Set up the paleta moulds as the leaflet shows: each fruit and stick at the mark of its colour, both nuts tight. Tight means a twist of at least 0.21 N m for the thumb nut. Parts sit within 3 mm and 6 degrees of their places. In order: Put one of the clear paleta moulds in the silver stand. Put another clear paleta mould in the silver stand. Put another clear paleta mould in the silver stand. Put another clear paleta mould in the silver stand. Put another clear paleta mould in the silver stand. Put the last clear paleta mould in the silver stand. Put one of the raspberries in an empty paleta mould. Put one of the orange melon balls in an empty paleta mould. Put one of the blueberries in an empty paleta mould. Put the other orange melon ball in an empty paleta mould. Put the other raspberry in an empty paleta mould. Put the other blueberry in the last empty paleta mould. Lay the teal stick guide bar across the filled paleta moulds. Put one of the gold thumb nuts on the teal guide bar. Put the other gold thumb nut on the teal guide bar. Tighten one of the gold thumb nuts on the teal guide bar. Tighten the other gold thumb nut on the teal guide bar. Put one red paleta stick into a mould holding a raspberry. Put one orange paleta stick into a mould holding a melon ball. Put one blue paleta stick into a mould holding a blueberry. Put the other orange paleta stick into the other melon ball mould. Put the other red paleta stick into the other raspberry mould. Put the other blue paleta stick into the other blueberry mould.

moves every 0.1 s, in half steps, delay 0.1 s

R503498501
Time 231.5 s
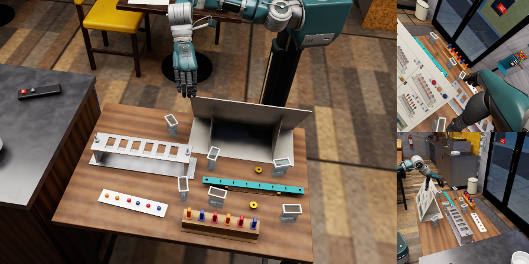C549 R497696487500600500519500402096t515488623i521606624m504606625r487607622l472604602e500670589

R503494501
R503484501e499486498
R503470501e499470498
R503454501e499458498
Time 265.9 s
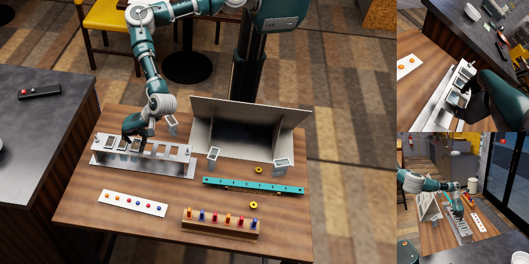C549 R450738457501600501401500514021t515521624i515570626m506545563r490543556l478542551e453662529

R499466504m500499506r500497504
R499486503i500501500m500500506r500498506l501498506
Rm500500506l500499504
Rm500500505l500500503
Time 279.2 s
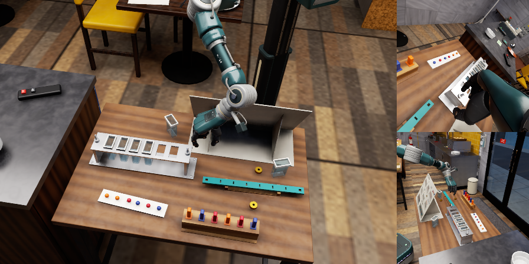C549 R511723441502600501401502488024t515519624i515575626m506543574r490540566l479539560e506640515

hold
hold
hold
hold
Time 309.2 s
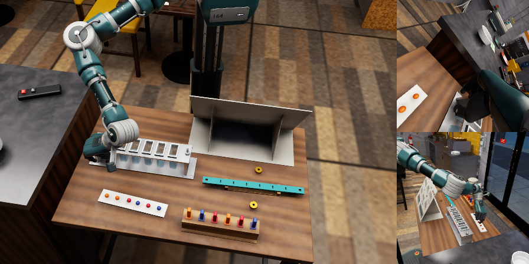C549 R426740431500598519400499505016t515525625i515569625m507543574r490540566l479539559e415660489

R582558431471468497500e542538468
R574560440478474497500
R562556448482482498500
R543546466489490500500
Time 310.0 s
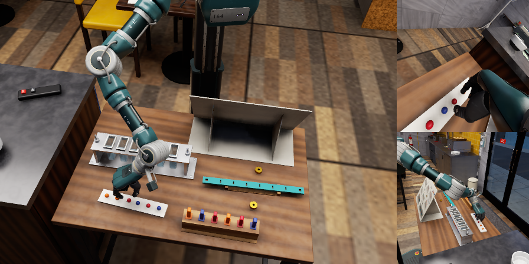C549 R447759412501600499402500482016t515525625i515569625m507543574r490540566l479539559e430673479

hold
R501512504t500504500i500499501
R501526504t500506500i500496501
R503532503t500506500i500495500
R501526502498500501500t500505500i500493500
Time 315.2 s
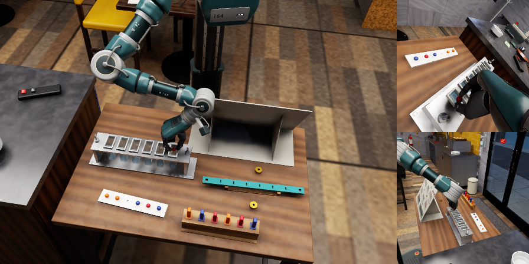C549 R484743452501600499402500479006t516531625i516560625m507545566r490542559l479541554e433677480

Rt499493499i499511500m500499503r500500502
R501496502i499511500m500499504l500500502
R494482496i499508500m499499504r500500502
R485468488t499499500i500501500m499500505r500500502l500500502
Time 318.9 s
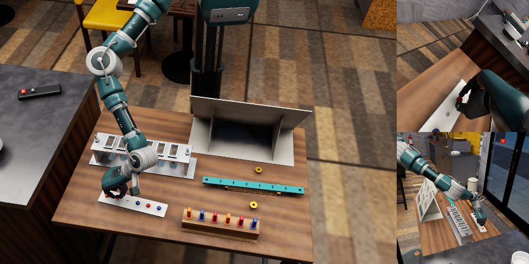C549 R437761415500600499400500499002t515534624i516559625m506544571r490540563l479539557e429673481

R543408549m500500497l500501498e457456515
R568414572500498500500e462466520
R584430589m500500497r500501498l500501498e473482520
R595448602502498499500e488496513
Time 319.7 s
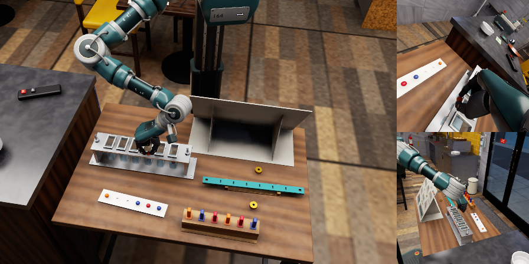C549 R467738447500600498400500497002t515534624i516559626m506544566r490541559l479541554e422669485

R546514547
R521514524
R508506510
hold
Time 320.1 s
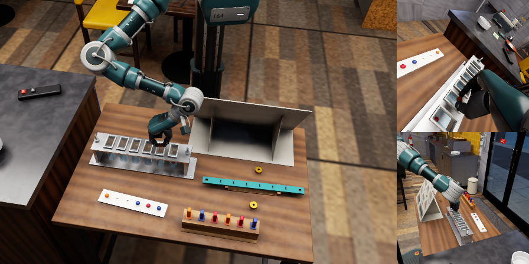C549 R472740453500600498400500497002t515534624i516559626m506544566r490541559l479541554e425673485

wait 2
R503498503500498500500
R503504501
R503516501
R501520502
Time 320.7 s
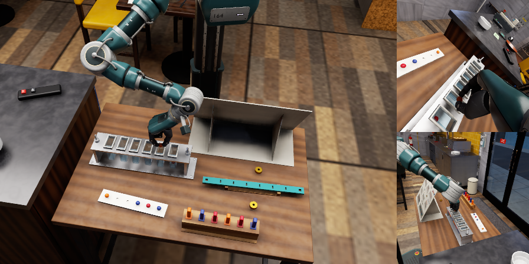C549 R472740453500600498400500496002t515534624i516559626m506544566r490541559l479541554e425673485

hold
hold
hold
R503500501t500503499i500497499
Rt500499500i500499500
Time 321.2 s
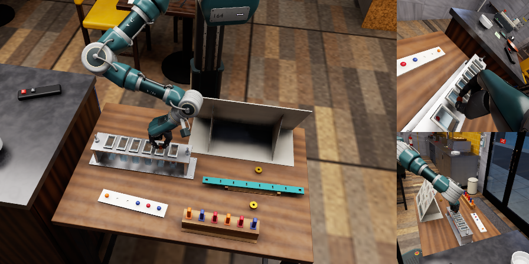C549 R472743453500600499400500496002t515534624i516559626m506544566r490541559l479541554e425674485

Ri500501500
Rt500499500i500502500
Rt500498500i500503500
Rt500497500i499504500
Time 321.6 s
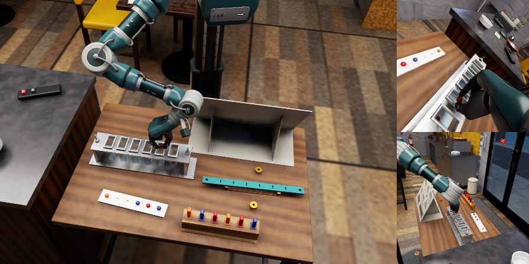C549 R472743453500600498400500496005t515532624i516560625m506544566r490541559l479541554e426674485

Rt500492500i499511500m500500502r500500502l500500502
R502498499t500494500i499512500m500498504r500500503l500498503
R496488489r500500504
R489480470i500501500m500499504l501499503
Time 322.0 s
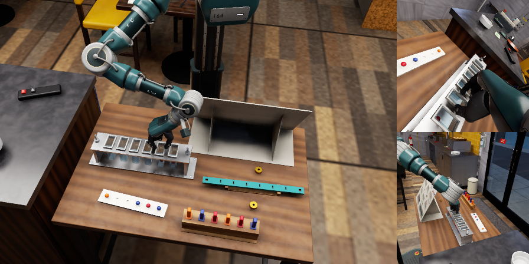C549 R472743453500600499400500496016t515525624i515569625m506543568r490541561l478540555e426674485

R478484442i500498500r500500502e495476485
R469498418i500497500r500500502e500476481
R460508398500502500500m500501502l500500502
R457516390r500500502
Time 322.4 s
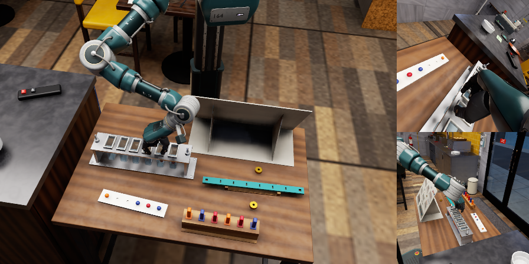C549 R468740442500600499400500496017t515524624i515570625m506542572r490541564l479539558e425670482

R456528388500502500500r500499501
R458540394498502501500m500501501
R465554413
R473562435498502501500e546518473
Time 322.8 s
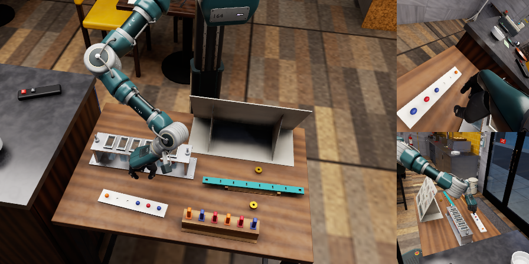C549 R458748417500600500400500498017t515524624i515570625m506543574r490540566l479539560e433672476

R485558465
R495544485
R500526500
hold
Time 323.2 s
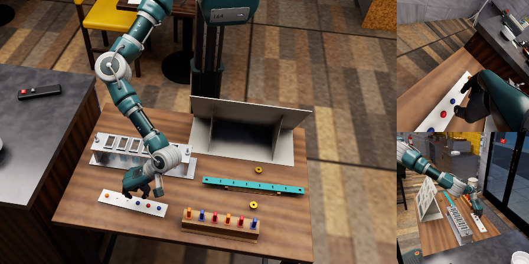C549 R455758410500600500400500499017t515524624i515570625m506544574r490540566l479539560e439675473

R503500501
hold
R503502501t500503500i500497500
R501512502t500505500i500495500
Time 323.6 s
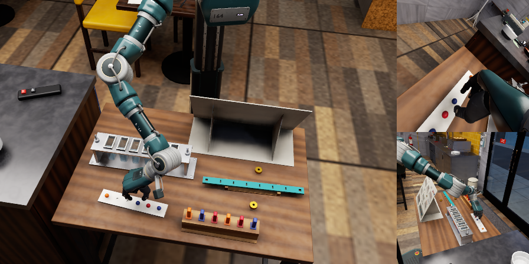C549 R455759410500600499400500499017t515524624i515569625m506544574r490540566l479539560e440675473

R501524504t500505500i500495500
R501530504t500505500i500495500
R501526504t500504500i500495500
R501516502t500504500i500495500
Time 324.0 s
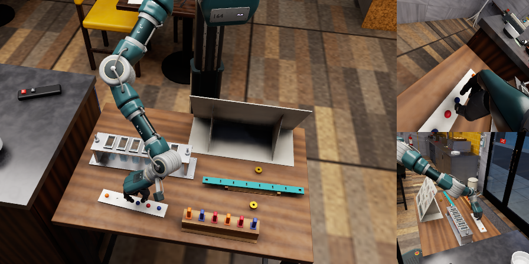C549 R455763410500600499400500499009t515530624i515564626m506544574r490540566l479539560e441677473

Rt500504500i501494500
Rt500504500i501494500
Rt500502499i500497499
Rt501506498i501494498m500500498r500501498l500500498
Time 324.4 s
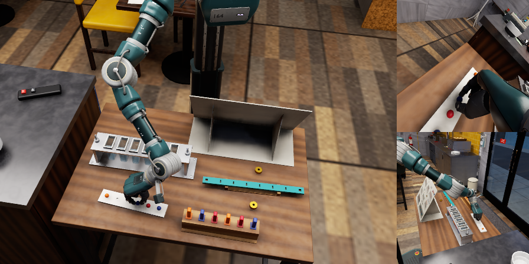C549 R455766410500600499400500499003t515533625i516559626m506544574r490540566l479539560e443678473

R503496503m500500497r500500497l501500497
R502476506t501507498i501494498m500500497r500500497
R501450510m500500497r500500497l501500497
R503424527m500500497r500500497
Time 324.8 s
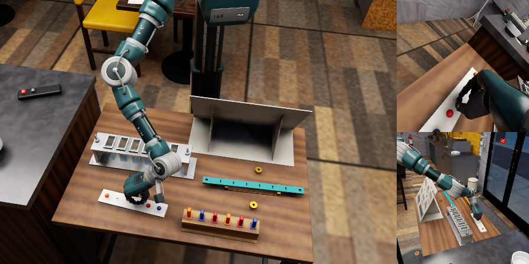C549 R455764410500600499400500499002t515534624i516559626m506544572r490540563l479539557e442678474

R507412549i501494498m500500497e439458519
R511414579500498500500m500500497r500501498l500501499e432458530
R516424605e434464540
R520442624500498500500e440474547
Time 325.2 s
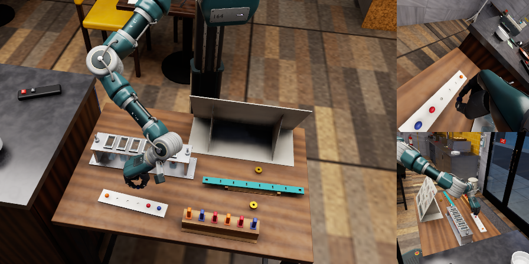C549 R456748418500600498400500498002t515534624i516558625m506544568r491540560l479539555e430670478

R520458629e448480546
R518474623502498499500
R516486611
R512502583
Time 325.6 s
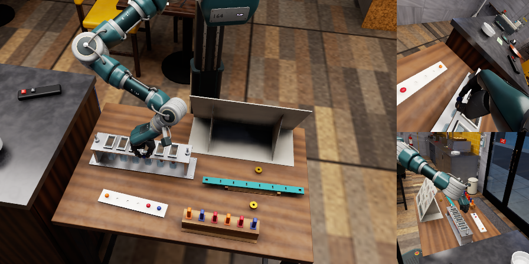C549 R460738446500600497400500497002t515534624i516558625m506544567r491541560l479540554e418666489

R509514554
R506514528
Rm500500499r499501499l500501499
hold
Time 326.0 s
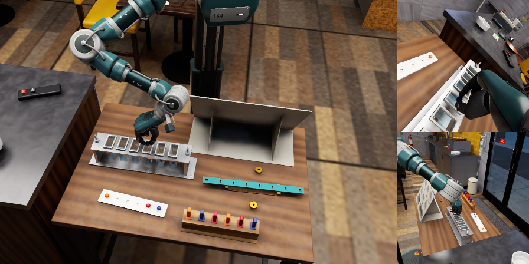C549 R461740455500600498400500497002t515534624i516558625m506544567r490541560l479540554e417667491

hold
R501510502
R501520502
R501518504
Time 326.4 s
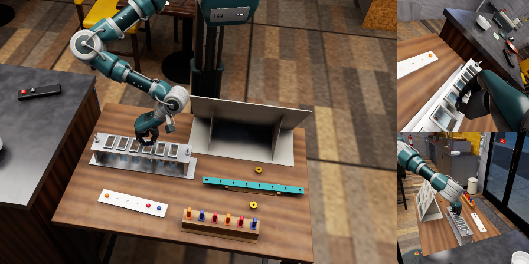C549 R461741455500600498400500497002t515534624i516558625m507544566r490542559l478541553e417667491

hold
hold
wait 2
R501500502
hold
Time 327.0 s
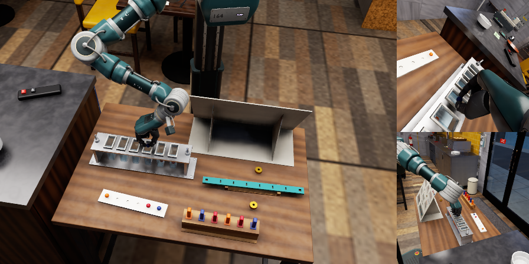C549 R461743455500600498400500497002t515534624i516558625m507544566r490542559l478541553e417668491

hold
Rt500503499i500497499
R501500502500498500500t500501500i500501500
Rt500499500
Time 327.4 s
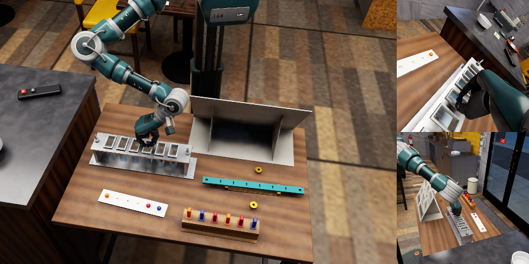C549 R461743455500600498400500497003t515533624i516558625m507544566r490542559l478541553e417668491

Rt500499500i500502500
Rt500498500i499503500
Rt500498500i499504500
Rt500493500i499511500m500500502r500500502l500500502
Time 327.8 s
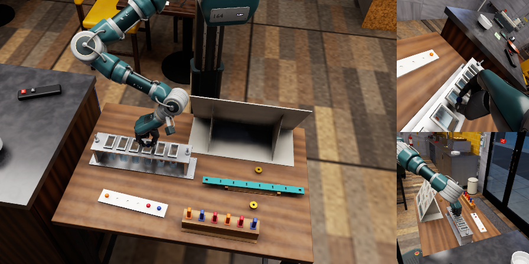C549 R461743455500600499400500496007t515530625i516560625m507544566r490542559l478541553e417668491

R501496502i499512500m500499505r500499505l500500503
R497480497i499511500m500500505l501498505
R488466485i500502500m500500505r500498503l501498503
R467472461i500498501m500500502r500500502l501499502
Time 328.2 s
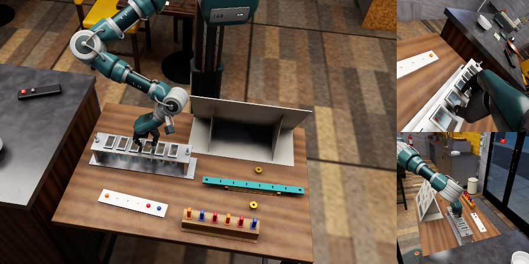C549 R459739454500600498400500496018t515524624i515573625m507544572r490540564l479539558e416666491

R446492436500502500500i500497500m500500502r500500502l500500501e487468498
R426516418i500498500l500500501
R421536407500502500500m500500502
R418550406500502500500
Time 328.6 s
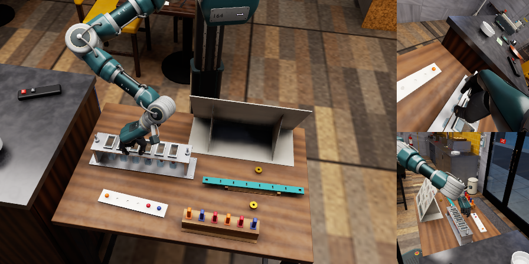C549 R446742438500600499400500497017t515524624i515570625m507543574r490540566l478539559e415662490

R421554409498502501500
R428556417498502501500
R437556431
R456550452
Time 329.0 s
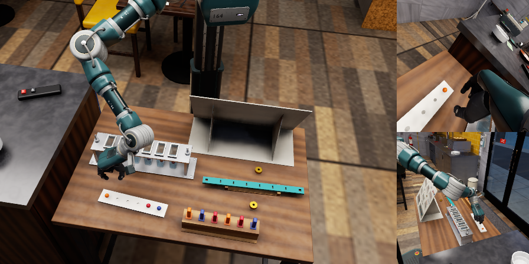C549 R431753420501600500400501499017t515524624i515570625m507543574r490540566l479539559e420667486

R475540473
R490524489
hold
hold
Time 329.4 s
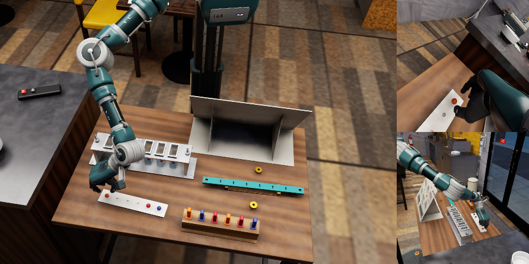C549 R427759416501600499400501499017t515524624i515570625m507543574r490540566l479539559e423669484

hold
hold
R503512503t500503500i500497500
R503526503t500505500i500495500e515510488
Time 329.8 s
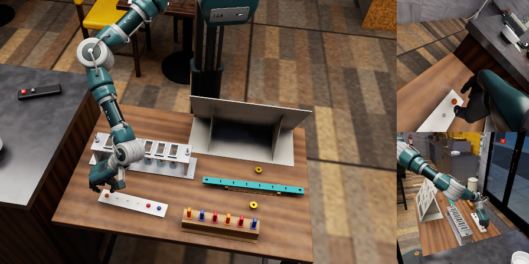C549 R427760416501600499400501499016t515525624i515569625m507543574r490540566l479539559e424670484

R503532503t500505500i500495500
R502526499t500505500i500495500
R501516504t500504500i500495500
Rt500504500i500495500
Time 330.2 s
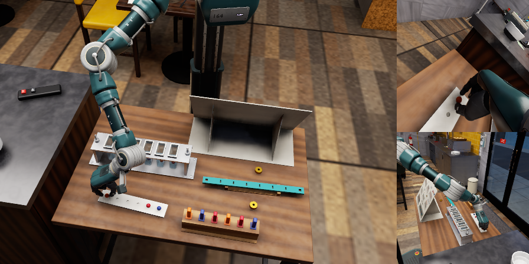C549 R427766416500600499400500499007t515531625i515563626m507543575r490540566l479539559e426672483

Rt500505500i501494500
Rt500505500i501494500
Rt500501499i500498499
R503496501t501505498i501494498m500500498r500500499l500500499
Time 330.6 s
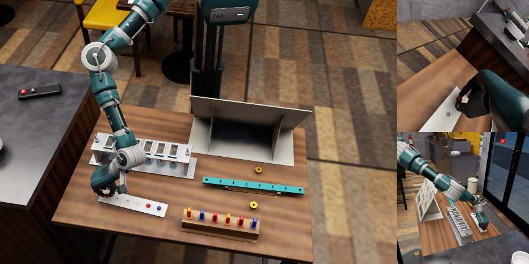C549 R427766417500600499400500499003t515533625i516559626m507543575r490540566l479539559e426672483

R503478503500502500500t501506498m500500497r500500497l501500497
R505452507m500500497
R512424523498504501500t500505499i500496499m500500497r500500497
R522410545500508500500m500500497r500501498l500501498
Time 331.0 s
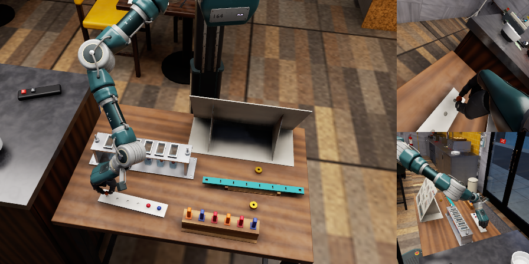C549 R428757418500600499400500500002t515534624i516559626m507544571r490540563l479539557e422668485

R538412571500510500500m500500497r500501498
R552424592500512500500t501504499
R560442610502512499500
R563456613502512499500t501505498i501494498e475478526
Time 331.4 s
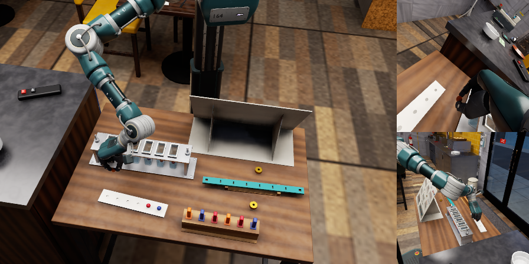C549 R436743432500600498400500507003t515534624i516559626m507544569r490541561l479540555e415662490

R560472610503512501500t501506498m500500499r500501499l500500499
R554486598503510501500m500500498
R541502575r500501498
R528512549502502499500
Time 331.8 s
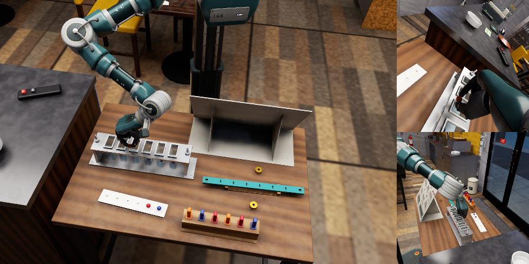C549 R447738452500600498401500514002t515534624i516559625m507544567r490542560l478540554e411660495

R515514524
R506506511t501504499i501496499
Rm500500501r500499501
hold
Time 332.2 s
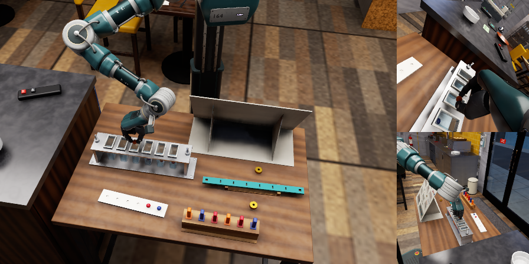C549 R449740457500600499401500514003t515534624i516559626m507544567r490542559l478540554e412661495

R503502501
R501510504
R501520504
R501516504
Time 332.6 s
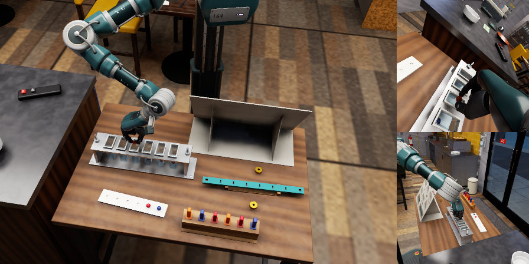C549 R449742457500600499401500514003t515534624i516559626m507544568r490541560l478540554e412662495

hold
hold
Rt500502499i500498499
Rt500499500i500499500
Ri500501500
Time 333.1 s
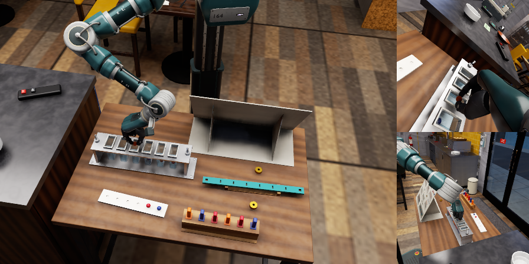C549 R449743457500600499401500514003t515533624i516559625m507544568r490541560l478540554e412663495

Rt500499500i500502500
Rt500498500i500503500
Rt500497500i499504500
Rt500492500i499511500m500500502r500500502l500500502
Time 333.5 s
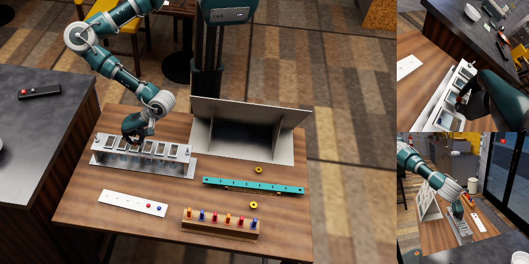C549 R449743457500600499401500514006t515531624i516560625m507544568r490541560l478540554e412663495

R503496501t500494500i499512500r500499503l500499504
R506480492i499507500m499501503r500498503
R510466480i500501500m499500502r500499503l501499503
R518472449i500498500m500499504l501500502
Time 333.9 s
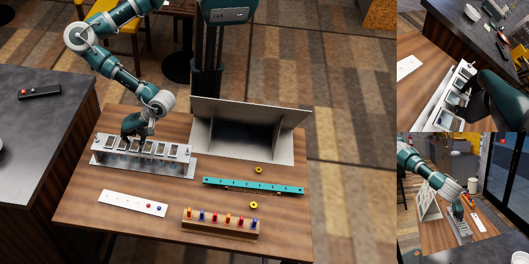C549 R449740456500600499401500514018t515524624i515571625m506544570r490540563l478539558e412662494

R527492420r500500502e535516456
R534516393500502500500m500500502r500500502e557530438
R538536380m500501501e572538432
R540550380498502501500r500501501e584542432
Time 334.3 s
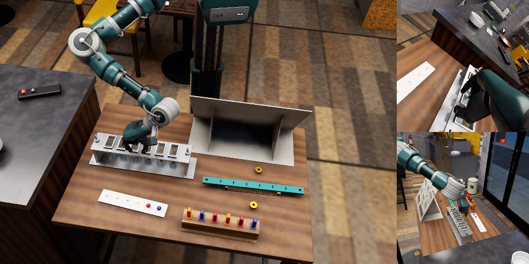C549 R455740438500600499401500515017t515524624i515570625m506543573r490540566l479539559e423668483

R537556383
R533558395498502501500
R530556411
R522550437
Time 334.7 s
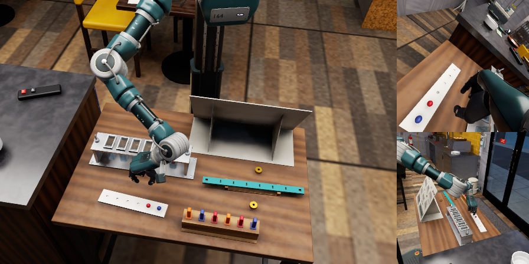C549 R461751417500600500401500516018t515524624i515570625m507544574r490540566l479539559e438674474

R513542464
R504524486
hold
R501500502
